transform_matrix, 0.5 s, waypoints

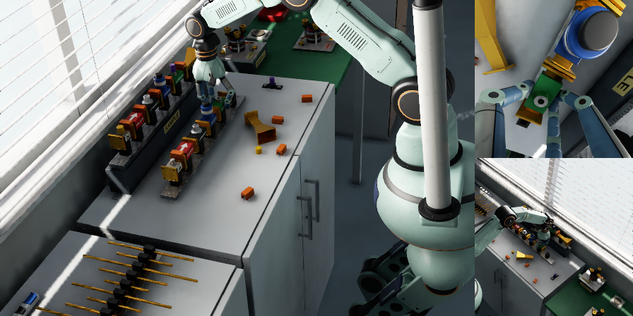R 572 -112 68, -2 2 -100, 100 0 -2, 20, tips 0 -42 146, 5 3 147, -6 3 146. Base. Camera -125 1326 1002, 33 -74 -58, -93 -35 -9
matrix: 0.001 1.000 -0.020 0.572 1.000 -0.001 0.023 -0.112 0.023 -0.020 -1.000 0.068; gripper: 0.020; thumb: 0.000 -0.042 0.146; index: 0.005 0.003 0.147; middle: -0.006 0.003 0.146
base: 0.000 0.000 0.000

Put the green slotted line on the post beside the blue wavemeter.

matrix: 0.001 1.000 -0.021 0.571 1.000 0.000 0.023 -0.112 0.023 -0.021 -1.000 0.067; gripper: 0.037; thumb: 0.000 -0.060 0.146; index: 0.009 0.006 0.147; middle: -0.010 0.006 0.146
